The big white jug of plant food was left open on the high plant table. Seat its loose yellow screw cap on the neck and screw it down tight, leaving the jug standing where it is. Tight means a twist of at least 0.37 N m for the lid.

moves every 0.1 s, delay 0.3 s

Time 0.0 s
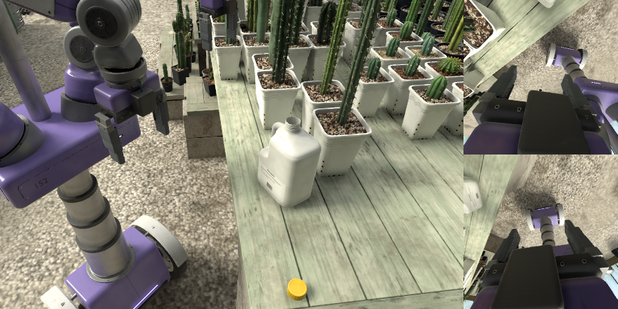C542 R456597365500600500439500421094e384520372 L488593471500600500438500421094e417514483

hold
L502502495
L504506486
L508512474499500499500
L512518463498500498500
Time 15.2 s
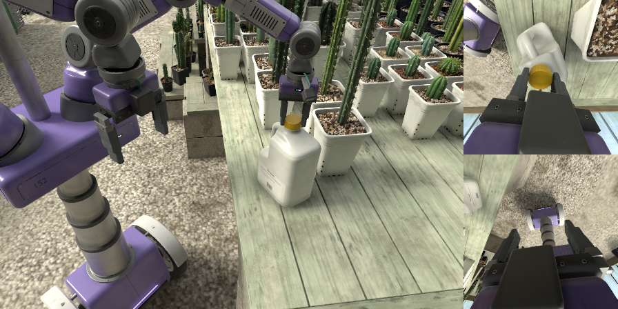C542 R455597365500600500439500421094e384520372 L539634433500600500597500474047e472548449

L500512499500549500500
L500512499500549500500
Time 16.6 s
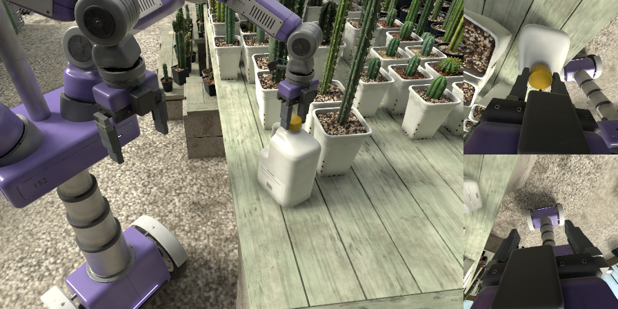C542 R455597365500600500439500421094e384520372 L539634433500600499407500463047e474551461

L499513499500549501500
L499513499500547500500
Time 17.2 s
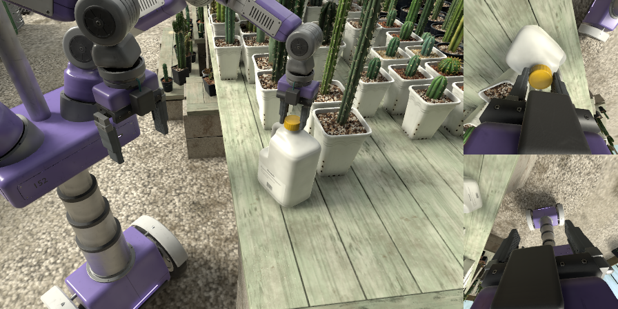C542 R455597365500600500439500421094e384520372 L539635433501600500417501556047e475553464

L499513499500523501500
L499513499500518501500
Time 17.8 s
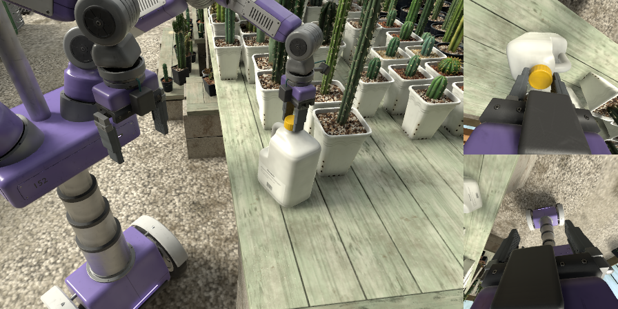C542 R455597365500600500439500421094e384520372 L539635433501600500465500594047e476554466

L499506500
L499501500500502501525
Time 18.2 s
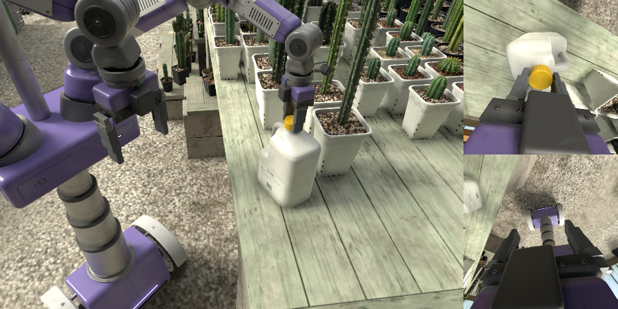C542 R455597365500600500439500421094e384520372 L539635433501600500468500595047e476554467

hold
hold
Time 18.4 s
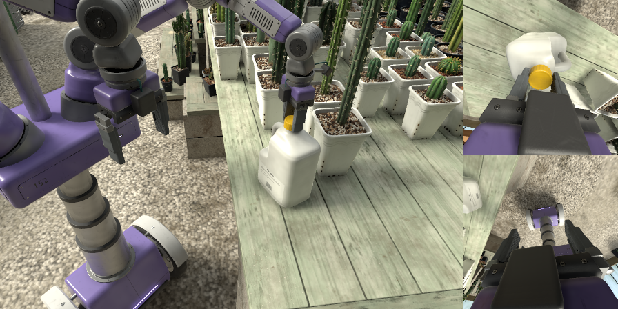C542 R456597365500600500439500421094e384520372 L539635433500600500468500595047e475554467

hold
hold
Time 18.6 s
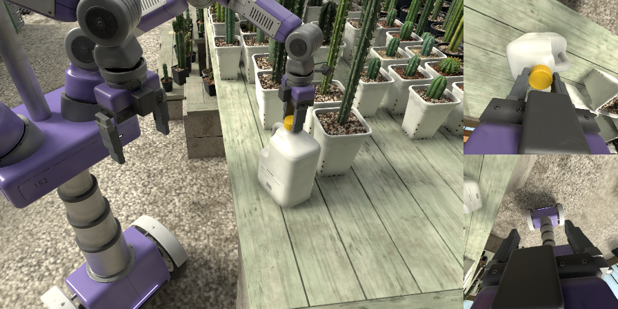C542 R456597365500600500439500421094e384520372 L539635433501600500469500595050e475554467

hold
L500499500
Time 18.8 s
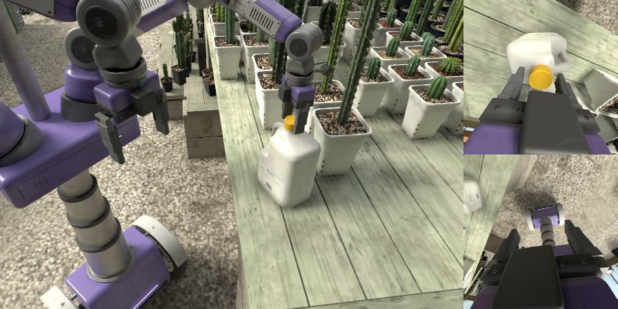C542 R456597365500600500439500421094e384520372 L539635433500600500469500595072e476554467

L500494500
L500487500
L500476500
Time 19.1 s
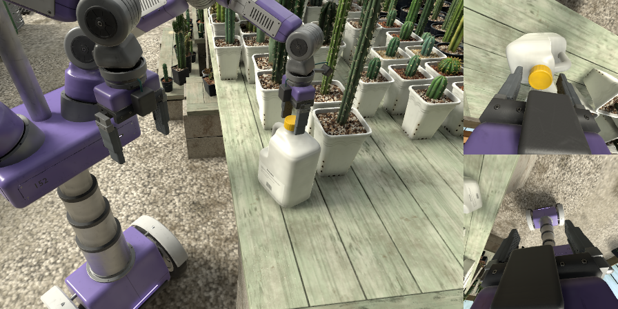C542 R456597365500600500439500421094e384520372 L539635433500600500469500595072e476554467

L499466500
L500459500
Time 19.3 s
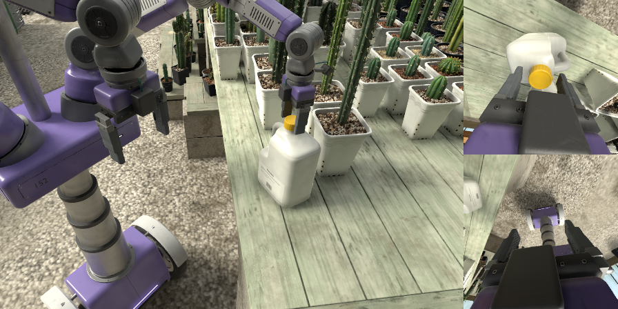C542 R456597365500600500439500421094e384520372 L539633433500600500469500595072e475553467

L500457500
L500461500
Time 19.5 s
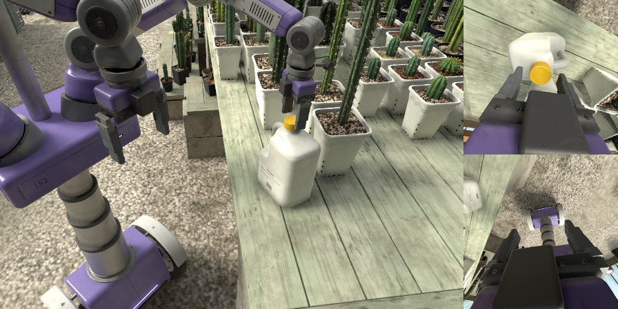C542 R456597365500600500439500421094e384520372 L539627433500600500469500595072e473550467

L500468500
L500478500
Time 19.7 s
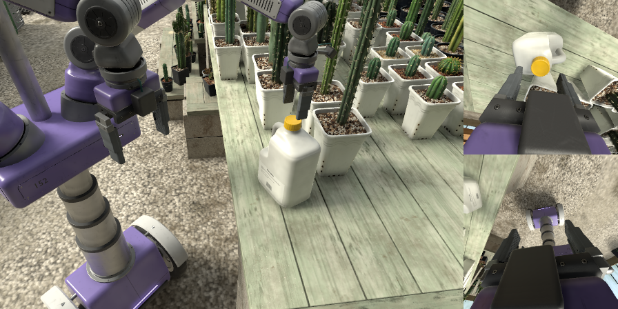C542 R456597365500600500439500421094e384520372 L539620433500600500469500595072e473549466

L500488500
L500495500
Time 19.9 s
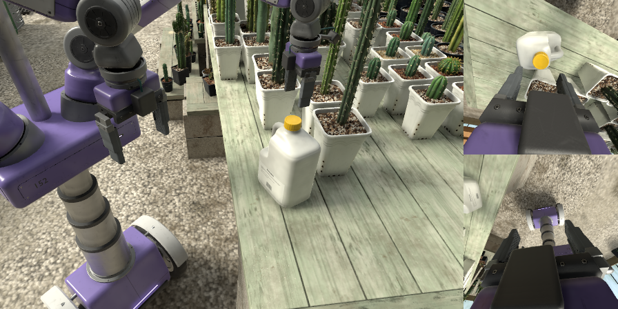C542 R456597365500600500439500421094e384520372 L539611433500600500469500595072e471546466

hold
hold
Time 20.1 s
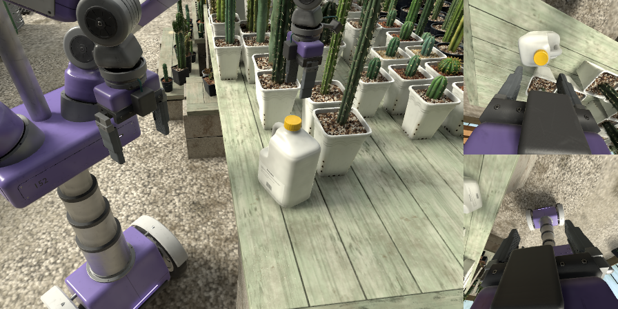C542 R456597365500600500439500421094e384520372 L539606433500600500469500595072e471545465

hold
hold
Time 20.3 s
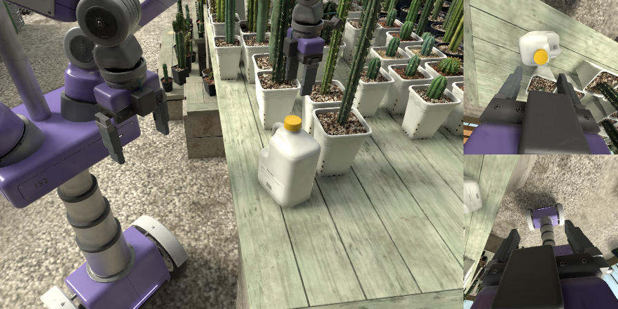C542 R456597365500600500439500421094e384520372 L539605433500600500469500595072e471545464

hold
hold
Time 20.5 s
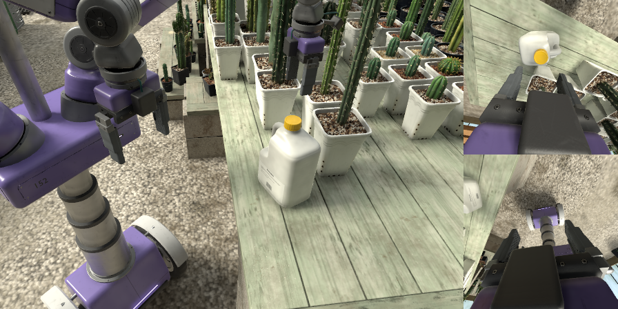C542 R456597365500600500439500421094e384520372 L539605433500600500469500595072e471545464

hold
hold
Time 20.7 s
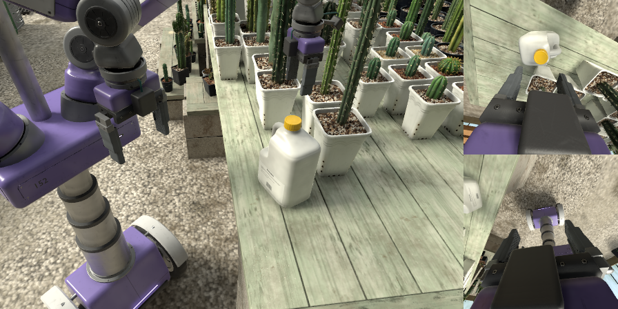C542 R456597365500600500439500421094e384520372 L539605433500600500469500595072e471545464

hold
hold
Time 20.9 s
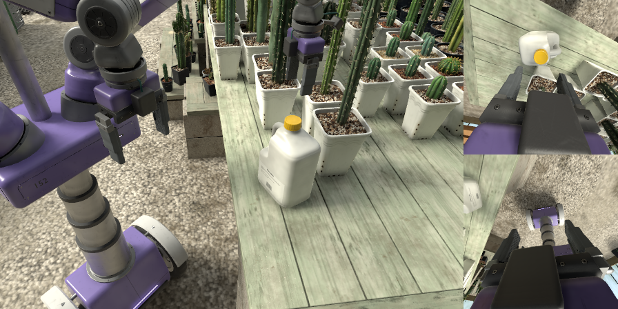C542 R456597365500600500439500421094e384520372 L539605433500600500469500595072e471545464

hold
hold
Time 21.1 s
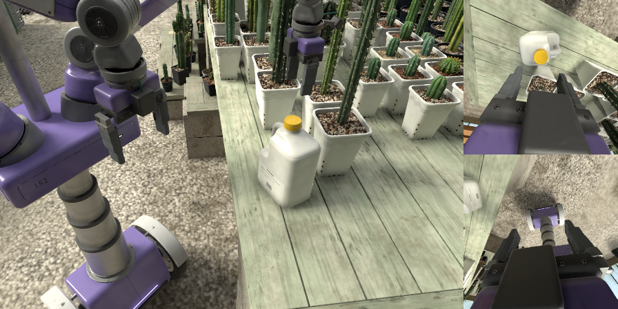C542 R456597365500600500439500421094e384520372 L539605433500600500469500595072e471545464

done
